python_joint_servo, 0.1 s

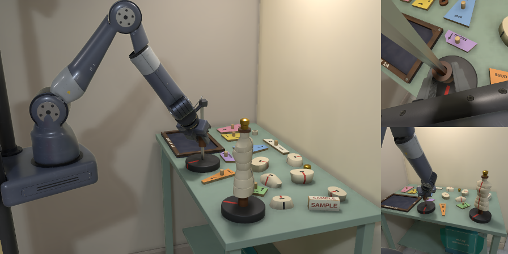R joints 23 48 99 86 31 55, 573 -95 107, 61 29 -74, 44 -90 0, 29. Torso joints 487. Base. Camera -267 -1285 638, 52 79 -31, 83 -56 -2
arm.servo_j([0.402, 0.833, 1.723, 1.497, 0.533, 0.953])
arm.gripper.move(0.029)
torso.move(0.487)
base.move(0.000, 0.000, 0.000)

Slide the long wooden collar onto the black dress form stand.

arm.servo_j([0.402, 0.930, 1.709, 1.641, 0.532, 0.785])
arm.gripper.move(0.000)
